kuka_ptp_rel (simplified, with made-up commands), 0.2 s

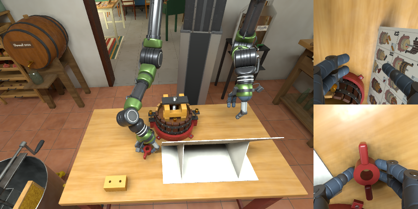R joints 4 19 60 41 -81 82, 566 -185 24, 0 0 -100, -6 -100 0, 33, tips 0 -25 144, 12 24 146, -12 25 146. L joints -10 -21 132 -17 -75 -155, 383 198 203, 0 0 -100, 96 28 0, 56, tips 0 37 145, 12 -36 146, -12 -36 146. Torso joints 716. Base. Camera 959 -18 730, -70 -19 -68, -23 97 -3

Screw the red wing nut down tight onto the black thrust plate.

R: PTP_REL {A1 0.01, A2 -1.16, A3 5.16, A4 -0.31, A5 -3.04, A6 2.59}
R: GRIP(18.1)
L: PTP_REL {A1 0.03, A2 -0.07, A3 0.05, A4 0.02, A5 0.05, A6 -0.01}
L: GRIP(56.7)
